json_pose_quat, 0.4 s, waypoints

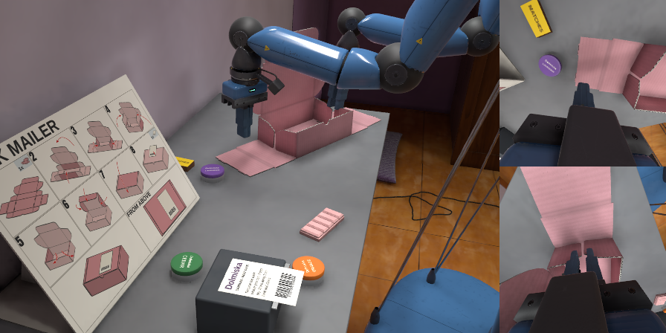R 475 -12 70, 4 13 -99, -98 21 -2, 16. L 526 346 100, 3 0 -100, -25 -97 -1, 0. Base. Camera -116 1183 575, 53 -71 -47, -80 -60 1
{"right": {"position": [0.475, -0.012, 0.070], "rotation": [0.058, -0.628, 0.775, 0.036], "gripper": 0.016}, "left": {"position": [0.526, 0.346, 0.100], "rotation": [0.004, -0.992, 0.124, -0.014], "gripper": 0.000}, "base": [0.000, 0.000, 0.000]}

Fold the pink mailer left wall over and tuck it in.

{"right": {"position": [0.471, -0.012, 0.060], "rotation": [0.015, -0.629, 0.777, 0.013], "gripper": 0.018}, "left": {"position": [0.556, 0.378, 0.070], "rotation": [0.001, -0.994, 0.106, -0.005]}, "base": [0.000, 0.000, 0.001]}
